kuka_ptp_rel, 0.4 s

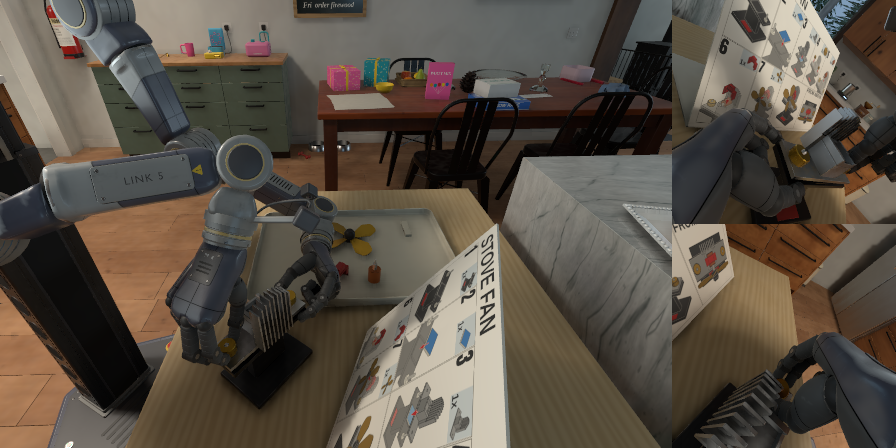R joints -15 54 -43 46 4 -115 126, 540 -56 113, 0 0 -100, 3 -100 0, 17, tips 13 31 123, 24 63 125, 6 63 125, -10 40 62, -21 40 55. L joints 12 30 -4 35 92 -72 -30, 562 61 83, -19 -97 -17, -98 19 0, 28, tips 17 -19 124, 16 -79 125, 7 -45 63, -10 -43 56, -22 -42 51. Torso joints 663. Base. Camera 801 -249 497, -37 74 -56, 90 45 -1

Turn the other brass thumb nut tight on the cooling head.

R: PTP_REL {A1 16.96, A2 -8.90, A3 -16.24, A4 26.07, A5 -3.36, A6 13.06, A7 -31.89}
R: GRIP(20.4)
R: SET_thumb({thumb_x -0.1, thumb_y -1.6, thumb_z 0.5})
R: SET_index({index_x 0.3, index_y 1.9, index_z 0.1})
R: SET_middle({middle_x 0.7, middle_y 3.2, middle_z 0.2})
L: PTP_REL {A1 0.03, A2 0.01, A3 -0.03, A4 0.14, A5 -0.04, A6 -0.01, A7 0.18}
L: GRIP(13.4)
SET_torso({t1 -1.0})
